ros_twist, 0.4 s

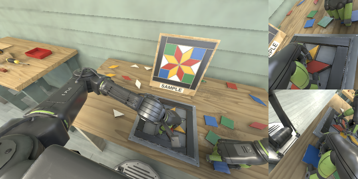R 254 -260 1, -11 -1 -99, -11 99 0, 29, tips 15 16 110, 16 77 109, 7 43 69, -10 40 61, -21 40 55. L 316 -66 14, -8 -8 -99, -69 72 0, 24, tips 17 -20 107, 17 -72 107, 6 -45 62, -10 -43 56, -22 -42 51. Base. Camera 96 24 476, 64 23 -73, 33 -94 0

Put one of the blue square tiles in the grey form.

right_twist: {linear: {x: 0.000, y: 0.002, z: 0.038}, angular: {x: 0.00, y: 0.00, z: 0.01}}
right_gripper: {position: 0.014}
right_thumb: {thumb_x: 0.000, thumb_y: 0.000, thumb_z: 0.000}
right_index: {index_x: 0.000, index_y: 0.000, index_z: 0.000}
right_middle: {middle_x: 0.000, middle_y: 0.000, middle_z: -0.008}
right_ring: {ring_x: 0.000, ring_y: 0.001, ring_z: -0.006}
right_little: {little_x: -0.002, little_y: 0.001, little_z: -0.005}
left_twist: {linear: {x: 0.022, y: 0.039, z: 0.038}, angular: {x: 0.00, y: 0.00, z: 0.08}}
left_gripper: {position: 0.027}
left_thumb: {thumb_x: -0.002, thumb_y: 0.005, thumb_z: 0.000}
left_index: {index_x: -0.003, index_y: -0.010, index_z: 0.000}
left_middle: {middle_x: 0.000, middle_y: 0.003, middle_z: 0.017}
left_ring: {ring_x: 0.000, ring_y: 0.007, ring_z: 0.013}
left_little: {little_x: 0.000, little_y: 0.003, little_z: 0.008}
cmd_vel: {linear: {x: 0.000, y: 0.000}, angular: {z: 0.000}}
